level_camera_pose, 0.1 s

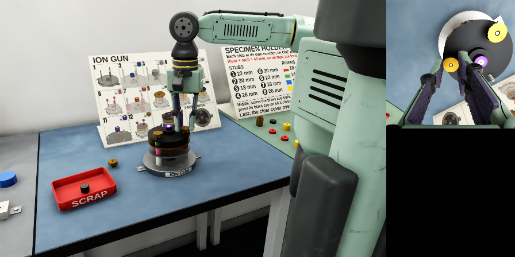R -18 292 698, 0 100 0, -98 0 21, 22. Base. Camera 418, 0 40 92, 100 -1 0
R495573425500600500402500521022 B500500500

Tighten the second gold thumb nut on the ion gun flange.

R495573425500600500402500521012
